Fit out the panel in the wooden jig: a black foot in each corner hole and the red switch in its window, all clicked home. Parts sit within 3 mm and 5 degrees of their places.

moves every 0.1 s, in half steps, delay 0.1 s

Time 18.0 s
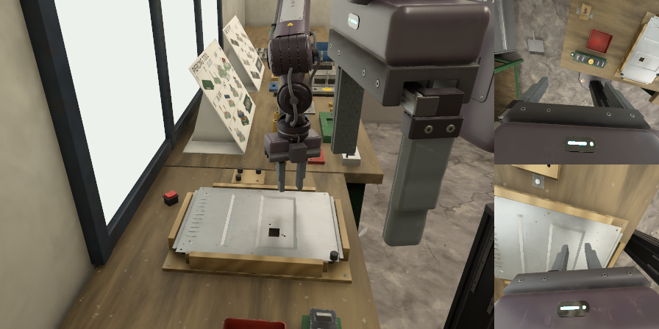C529 R522616434500600499598500522031e532511499 L522538310500600500493500600110e596461291

R468500594e562516560
R468500594e559516550
R468500594
R466500592
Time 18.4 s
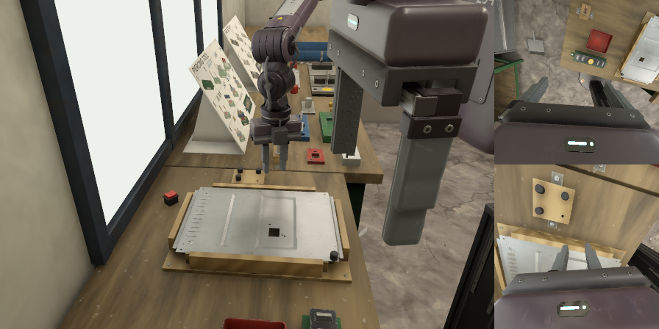C529 R514616455501600499598500522031e547513513 L522538310500600500493500600110e596461292

R473514580
R478528563
R488534535 L502500498
R497532512e492516497
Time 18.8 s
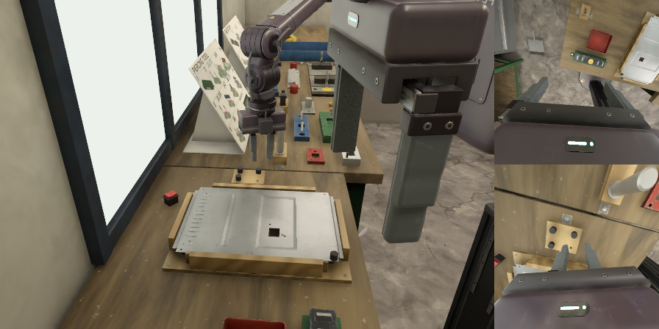C529 R508619473500600499598500522031e555515518 L522538310500600500493500600110e596461292

R500518502e492516497
R502506500e494506496
hold
hold
